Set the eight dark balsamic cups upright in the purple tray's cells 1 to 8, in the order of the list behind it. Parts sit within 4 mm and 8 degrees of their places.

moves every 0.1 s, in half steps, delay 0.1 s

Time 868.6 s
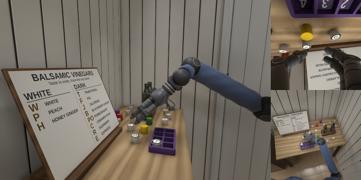C509 R501555419428570503477481405049t500463676i515535678m485535678e657547425

R483506527
R492502511
R498498501502500499500
R501498497
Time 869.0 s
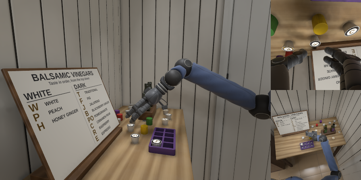C509 R496557427429571504476482405049t500463676i515535678m485535678e654546426

hold
hold
hold
R496512497
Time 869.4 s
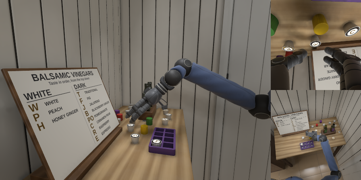C509 R496557427430571504476482405049t500463676i515535678m485535678e653545426

R494528497
R494532497
R495526498
R496516497
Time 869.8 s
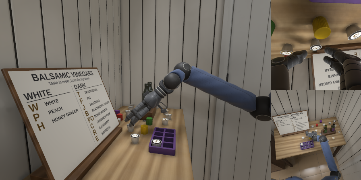C509 R495562427430571504476482405049t500463676i515535678m485535678e654548424

hold
hold
hold
R499500498t500508500i500491500m500492500
R497502499t500501500i500499500m500500501
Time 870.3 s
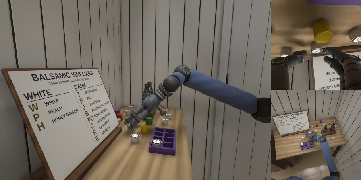C509 R495564427430571504476482405049t500463676i515535678m485535678e654549423

Rt500504499i500496499m500497499
R498498496t500504500i500495500m500495500
Rt500504500i500495500m500495500
Rt500503501
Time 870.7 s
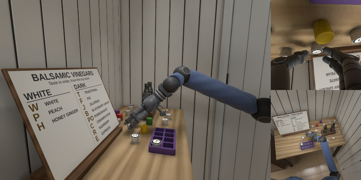C509 R494565428430571504476482405040t500468676i515530678m485531678e654549423

R501496497t500504500i500496500m500496500
Rt500504500
Rt500502499i500498499m500499499
R501494497t500503498i500495498m500498499
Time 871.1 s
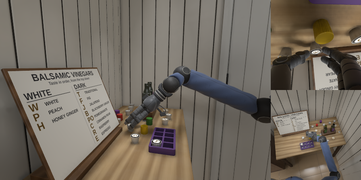C509 R494565428430571504476482405032t500472677i515527678m485526678e654549423

R501476497t500506498i500493498m500496499
R503456494501496502500i500494498
R515442481500484500500i500493499e504468528
R528442467498472501500t500506499m500498500e522444545
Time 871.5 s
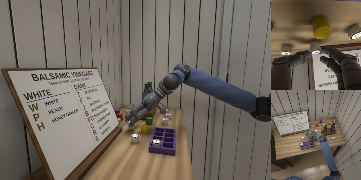C509 R495560427429570504477482404029t500473676i515526678m485522677e654547424

R542454455498466501500i500492498e542440548
R550472446496464502500i500491498m500498500e554446541
R554486437496464500500t500506498i500490497e550464525
R554494437496462500500e544484510
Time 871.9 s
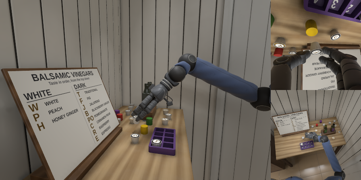C509 R503551418429570487499481402028t500473676i515527678m485521677e661536433

R553502435496462502500
R554506437496464502500e541482509
R548508442496466500500t500506499i500491498e539468518
R541510450496470500500e529476512
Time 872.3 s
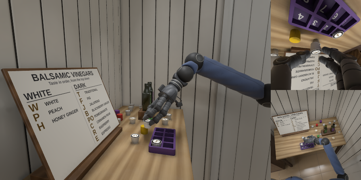C509 R514552404434569468525480405027t500473676i515527678m485519677e670532435

R530510463498478501500
R519510476498484501500t500505499i500492498
R509504486t500504499m500501500
Ri500493498
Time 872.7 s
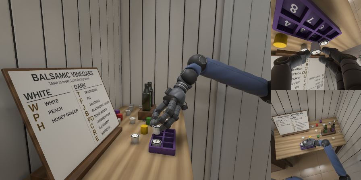C509 R521554396440568457541479411027t500473676i515527679m485519677e674529437

Rt500503499m500502500
hold
R500502496
R500518496t500504499i500492498
